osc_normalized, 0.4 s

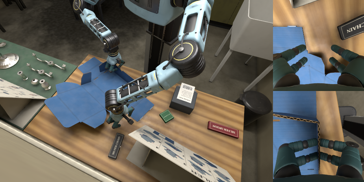R 283 -59 36, 1 0 -100, -100 2 -1, 0, tips 19 -8 105, 19 6 103, -19 6 104, -19 -7 103. L 489 217 43, -10 0 -99, 99 -1 -10, 58, tips 19 37 119, 19 -37 119, -19 -37 119, -19 36 119. Base. Camera 662 478 776, -40 -37 -84, -69 73 0

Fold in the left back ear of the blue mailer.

[0.000, 0.000, 0.000, 0.000, 0.000, 0.000, 1.00, 0.000, 0.000, 0.000, 0.000, 0.000, 0.000, 0.000, 0.000, 0.000, 0.000, 0.000, 0.000, -0.041, -0.098, -0.137, 0.000, 0.000, 0.000, -0.03, 0.000, 0.000, 0.000, 0.000, 0.000, 0.000, 0.000, 0.000, 0.000, 0.000, 0.000, 0.000, 0.000, 0.000, 0.000]
